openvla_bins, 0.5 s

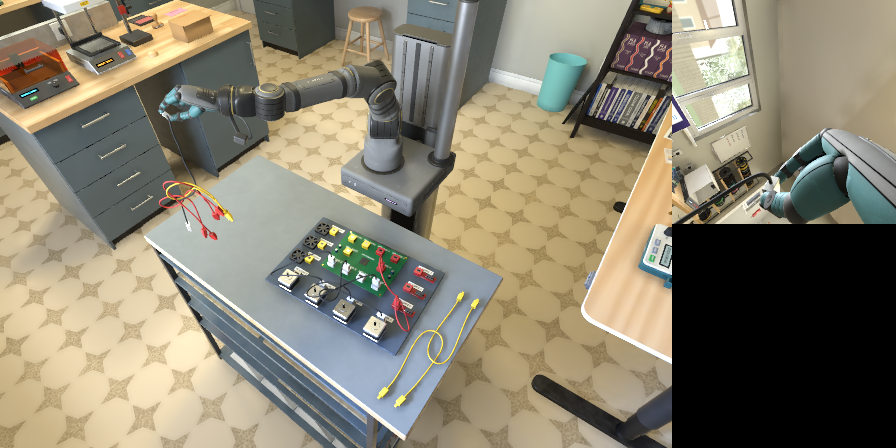R -356 -236 860, -85 28 45, -53 -40 -75, 6, tips 14 26 104, 13 50 105, 5 38 53. Base. Camera 1758, -5 -68 -73

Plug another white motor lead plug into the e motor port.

125 131 126 140 129 99 0 127 127 128 128 128 128 128 128 128 128 128 128
